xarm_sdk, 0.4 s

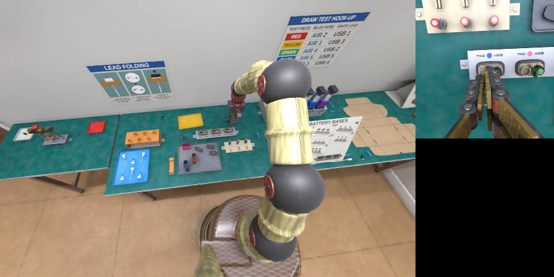R 642 39 127, -1 -1 -100, -13 99 -1, 0. Base. Camera 47 193 930, 51 0 -86, 1 -100 0
arm.set_servo_cartesian([641.9, 39.3, 127.3, -179.6, -0.5, -172.7])
arm.set_gripper_position(2)
base.move(0.0, 0.0, 0.0)

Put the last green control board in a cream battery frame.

arm.set_servo_cartesian([653.5, 48.2, 100.5, -180.0, 0.0, -172.7])
arm.set_gripper_position(0)
base.move(0.2, 0.2, 0.0)
